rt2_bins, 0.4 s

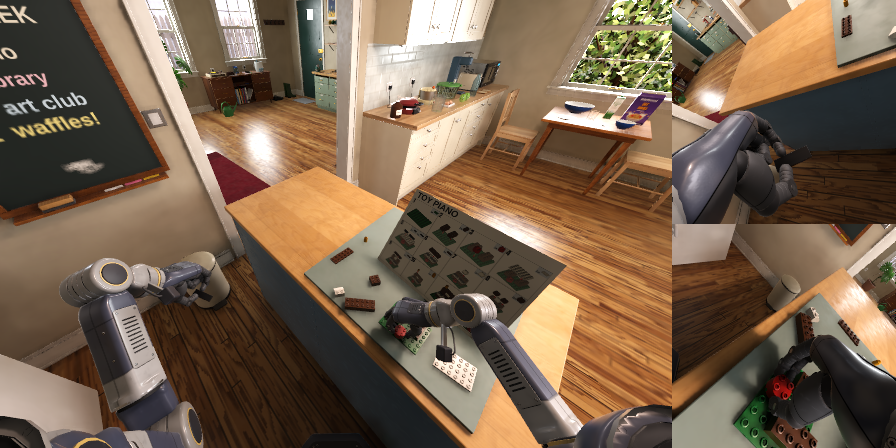R 396 -190 898, 0 0 -100, 52 85 0, 24, tips 15 27 124, 24 65 125, 6 66 124, -10 43 56, -22 42 51. L 450 360 1014, 0 1 -100, -96 30 1, 4, tips 17 -32 107, 18 -59 108, 6 -44 67, -10 -42 59, -22 -41 54. Base. Camera 117 -1 1553, 75 -1 -66, -1 -100 0

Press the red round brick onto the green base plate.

0 128 129 130 128 128 128 174 126 108 133 130 140 131 128 138 131 128 128 128 128 128 128 128 128 128 128 128 128 255 128 128 128 128 128 128 128 128 128 128 128 128 128 128 128 128 128 128
